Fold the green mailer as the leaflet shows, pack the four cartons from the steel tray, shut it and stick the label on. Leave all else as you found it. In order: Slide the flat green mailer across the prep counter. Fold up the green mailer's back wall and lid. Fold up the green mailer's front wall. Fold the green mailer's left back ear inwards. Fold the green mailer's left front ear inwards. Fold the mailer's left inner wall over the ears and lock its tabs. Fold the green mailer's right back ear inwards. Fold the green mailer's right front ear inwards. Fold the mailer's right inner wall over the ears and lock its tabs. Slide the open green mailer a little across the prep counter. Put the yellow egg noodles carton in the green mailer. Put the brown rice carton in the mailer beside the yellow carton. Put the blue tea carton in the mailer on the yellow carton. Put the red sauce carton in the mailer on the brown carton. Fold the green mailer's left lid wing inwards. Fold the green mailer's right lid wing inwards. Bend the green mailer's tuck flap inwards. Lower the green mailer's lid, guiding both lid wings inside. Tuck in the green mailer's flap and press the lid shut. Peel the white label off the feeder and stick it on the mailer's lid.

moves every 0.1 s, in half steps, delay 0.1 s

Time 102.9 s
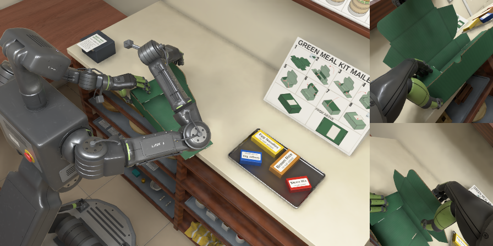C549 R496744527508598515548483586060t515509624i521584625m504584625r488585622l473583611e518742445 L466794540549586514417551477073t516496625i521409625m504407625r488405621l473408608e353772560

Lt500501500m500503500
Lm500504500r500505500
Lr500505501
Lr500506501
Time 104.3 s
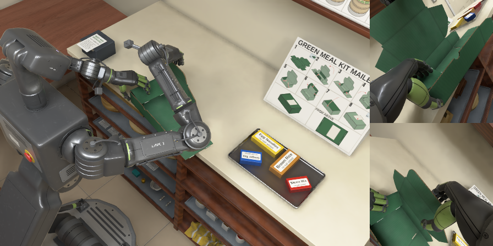C549 R496744527508598515548483586060t515509624i521584625m504584625r488585622l473583611e518742445 L465793542535593506407536496073t515498625i521409625m504411625r488408621l473408608e354756567

L490496512498528530500r499507501
L491496511496528528500i500501500m500501500r499506501l500502501
L491498511498528524500t500490500i500512500r500502500l500505501
L494502511497532517500m499500500r500501500l500505501
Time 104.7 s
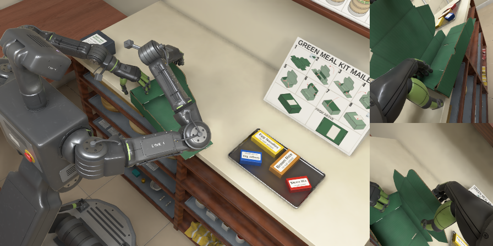C549 R496744527508598516548483586060t515509624i521584625m504584625r488585622l473583611e518742445 L463791544518598499403518516073t515498625i521410625m504410625r487407622l473409609e359746570

L497504511497534508500t500490500i500504500m500501500r500501500l500504500
L501504510497536500500t500498500i500502500m500501500r499500500l500504500
L503504509497536497500t500498500m500501500r499500500l500504500
L503504509497534497500t500498499i499503499m500502500r500501500
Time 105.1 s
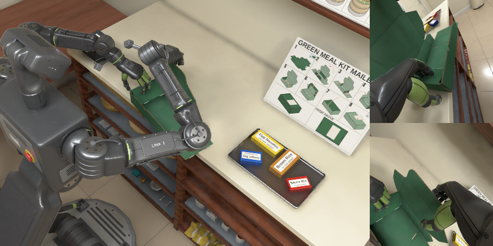C549 R496744527508598515548483586060t515509624i521584625m504584625r488585622l473583611e518742445 L463791547514599495408515537059t515487625i521418626m504409625r487408622l473415609e360746570

L504502507496530496500t500495499i499504499
L503502503496522496500t500495499i499505500m500503500l500501500
L503502503496516496500t500495500i500506500m500503500r500501500l500502500
L501502501496516496500t500496500i500505500m500503500l500503500
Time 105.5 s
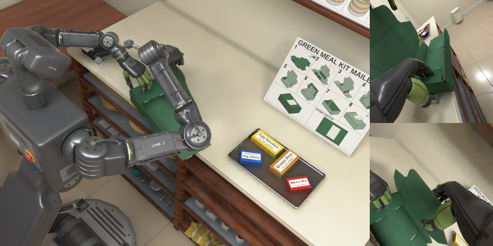C549 R496744527508598516548483586060t515509624i521584625m504584625r488585622l473583611e518742445 L464791548516598488419520555053t515483624i521421625m504411625r487408622l473418609e364749569

L501502501496516496500t500497500i500505500m500503500r500501500
L501502501496514496500t500497500i500506500m500503500r500501500l500503500e510504499
L501502501497514494500t500497500m500503500
L501502501497514494500i500505500r500501500l500502500
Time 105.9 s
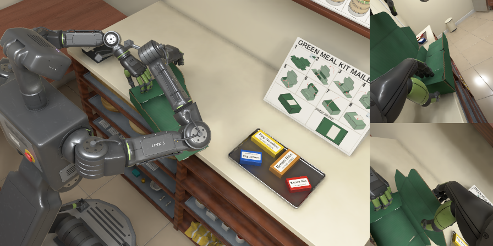C549 R496744527508598516548483586060t515509624i521584625m504584625r488585622l473583611e518742445 L465791549519597482427526564044t515479624i521424625m504415625r487410622l473422609e366751569

L500502500496516496500t500497500i500505500m500503500r500501500l500503500
L501502501496516496500t500497500i500505500m500503500l500503500
L500502500496512496500t500497499i500506499m500503500r500501500l500503500
Lt500497499m500503500r500501500l500502500
